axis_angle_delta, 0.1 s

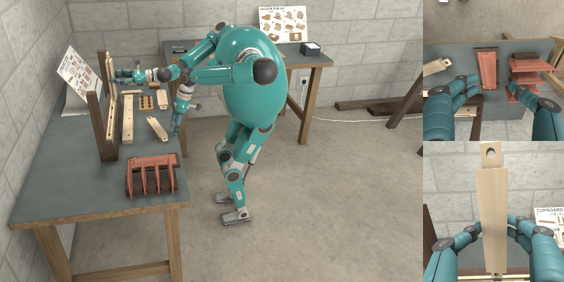R 650 92 1074, 100 -1 1, -1 -100 2, 34, tips 0 -25 145, 12 26 146, -12 26 146. L 402 388 958, 28 0 -96, 9 100 3, 51, tips 0 34 145, 12 -33 146, -12 -33 146. Base. Camera 484 1562 1703, -16 -80 -57, -98 19 1

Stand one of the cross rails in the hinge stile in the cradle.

right position: 0.8 0.2 -3.9; rotation: -0.21 -0.75 0.63 0.7; gripper: 1.9; thumb: 0.0 2.8 -1.2; index: 0.0 -2.4 -0.8; middle: 0.0 -2.3 -0.8
left position: 0.0 0.0 0.0; gripper: 5.1; thumb: 0.0 -0.1 0.0; index: 0.0 0.0 0.0; middle: 0.0 0.1 0.0
